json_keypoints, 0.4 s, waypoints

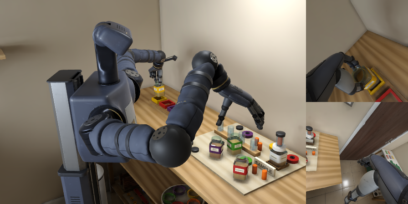R 487 -147 390, 0 0 -100, 100 0 0, 96, tips 15 -12 123, 21 106 124, 4 106 125, -13 107 122, -28 104 102. L 117 912 149, 1 0 -100, 40 -92 1, 39, tips 15 -17 124, 24 -71 125, 6 -71 125, -10 -43 56, -22 -42 51. Base. Camera 360 -1087 857, -13 91 -39, 99 12 -5
{"right": {"points": [486.8, -147.2, 510.0, 428.7, -147.3, 390.0, 544.7, -147.3, 389.9], "thumb": [14.9, -12.0, 123.1], "index": [21.1, 105.6, 124.2], "middle": [4.0, 106.3, 125.3], "ring": [-12.5, 106.7, 121.6], "little": [-28.1, 104.4, 102.2]}, "left": {"points": [116.1, 912.3, 268.6, 128.6, 884.8, 148.7, 104.9, 939.0, 148.4], "thumb": [15.0, -16.8, 124.4], "index": [23.9, -70.6, 125.3], "middle": [6.4, -71.3, 125.1], "ring": [-10.3, -42.9, 55.7], "little": [-21.9, -42.0, 50.7]}, "base": [0.0, 0.0, 0.000]}

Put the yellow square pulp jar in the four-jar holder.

{"right": {"points": [486.4, -148.6, 509.9, 428.3, -148.5, 389.9, 544.3, -148.6, 389.8]}, "left": {"points": [115.7, 911.7, 260.1, 124.9, 891.6, 140.0, 106.7, 932.0, 140.1], "thumb": [17.2, -43.9, 117.9], "index": [22.1, -57.1, 121.8], "middle": [5.7, -58.1, 120.6], "ring": [-10.5, -43.2, 55.6], "little": [-21.5, -42.0, 50.6]}}
